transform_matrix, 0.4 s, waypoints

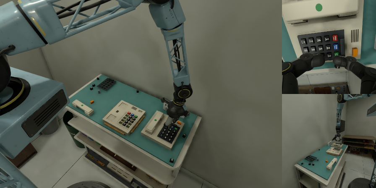R 550 -421 100, -1 2 -100, 94 -35 -2, 16, tips 0 -21 158, 30 124 157, 0 18 160, -30 125 157. Base. Camera -98 -452 896, 69 25 -68, 37 -93 3
matrix: 0.352 0.936 -0.013 0.550 0.936 -0.351 0.019 -0.421 0.013 -0.019 -1.000 0.100; gripper: 0.016; thumb: 0.000 -0.021 0.158; index: 0.030 0.124 0.157; middle: 0.000 0.018 0.160; ring: -0.030 0.125 0.157
base: 0.000 0.000 0.000

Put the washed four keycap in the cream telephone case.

matrix: 0.404 0.915 -0.017 0.553 0.915 -0.403 0.015 -0.500 0.007 -0.022 -1.000 0.067; ring: -0.030 0.124 0.157
